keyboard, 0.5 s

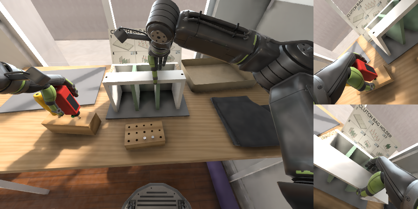R -9 262 411, 0 100 0, -7 0 100, 78, tips 15 0 124, 21 93 125, 4 93 125, -13 94 121, -27 95 107. L -306 288 275, -2 100 2, -3 2 -100, 70, tips 15 -4 125, 21 -89 126, 4 -89 125, -12 -90 122, -28 -92 108. Base. Head 0 47. Camera 454, 0 73 68, 100 0 0

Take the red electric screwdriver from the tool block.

R> r9 s5 x1 L> x10 thumb 0 -4 0 index 0 5 0 middle 0 6 0 ring 0 6 0 little 0 8 0
